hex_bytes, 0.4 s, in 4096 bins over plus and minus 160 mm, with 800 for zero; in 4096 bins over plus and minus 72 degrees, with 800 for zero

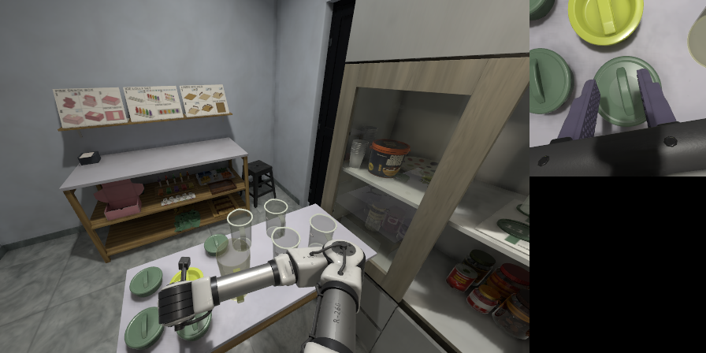R -225 588 323, -24 84 48, 90 0 44, 39. Base. Head 14 29. Camera 1470, 0 48 88, 100 0 0

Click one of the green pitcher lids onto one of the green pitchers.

66A808AA07FA80C7FDA62800800800800800
